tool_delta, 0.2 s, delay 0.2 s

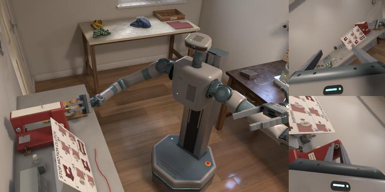R -435 945 1143, -53 -34 -77, -21 -84 51, 22. L 413 636 713, -96 22 -18, -8 40 91, 128. Base. Camera 1149, 2 59 81, 100 -3 0

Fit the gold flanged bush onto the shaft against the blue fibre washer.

R499500502500500500520 L500500500500500500500 B500500500
